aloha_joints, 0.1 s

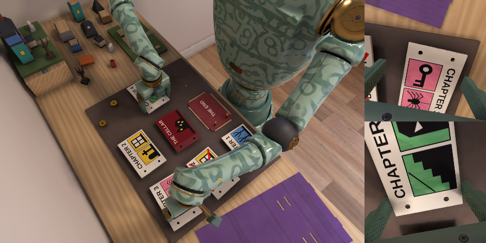R joints 85 34 -106 106 97 -85 14, 426 -135 37, 0 0 -100, -100 4 0, 99. L joints 57 9 -19 61 72 -135 -37, 601 232 76, -1 -1 -100, 99 -17 -1, 110. Torso joints 314. Base. Camera 717 342 823, -34 -38 -86, -74 67 0
[0.994, 0.161, -0.329, 1.062, 1.254, -2.360, -0.647, 1.00, 1.488, 0.588, -1.846, 1.853, 1.698, -1.483, 0.239, 0.90, 0.314, 0.000, 0.000, 0.000]

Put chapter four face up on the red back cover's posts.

[1.023, 0.160, -0.349, 0.989, 1.213, -2.281, -0.710, 1.00, 1.517, 0.595, -1.843, 1.881, 1.728, -1.503, 0.259, 0.86, 0.314, 0.000, 0.000, 0.000]
